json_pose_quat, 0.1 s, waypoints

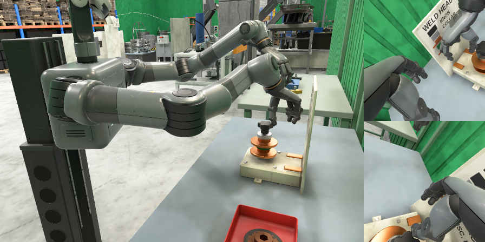R 686 50 182, 1 1 -100, 91 42 1, 55, tips 20 17 123, 27 87 125, 6 88 124, -13 40 67. L 693 228 281, -1 -1 -100, -76 65 1, 71, tips 17 -3 124, 27 -90 125, 6 -90 124, -13 -40 67. Base. Camera 414 -822 501, -8 94 -34, 100 7 -4
{"right": {"position": [0.686, 0.050, 0.182], "rotation": [0.001, 0.539, 0.843, 0.005], "gripper": 0.055, "thumb": [0.020, 0.017, 0.123], "index": [0.027, 0.087, 0.125], "middle": [0.006, 0.088, 0.124], "ring": [-0.013, 0.040, 0.067]}, "left": {"position": [0.693, 0.228, 0.281], "rotation": [0.007, 0.420, -0.907, 0.000], "gripper": 0.071, "thumb": [0.017, -0.003, 0.124], "index": [0.027, -0.090, 0.125], "middle": [0.006, -0.090, 0.124], "ring": [-0.013, -0.040, 0.067]}, "base": [0.000, 0.000, 0.000]}

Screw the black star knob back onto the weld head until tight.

{"right": {"position": [0.672, 0.026, 0.180], "rotation": [0.003, 0.533, 0.846, 0.003], "gripper": 0.066, "thumb": [0.013, 0.005, 0.123], "index": [0.027, 0.088, 0.125]}, "left": {"position": [0.693, 0.227, 0.282], "rotation": [0.006, 0.420, -0.907, -0.001], "middle": [0.006, -0.091, 0.124]}, "base": [0.000, 0.000, -0.003]}
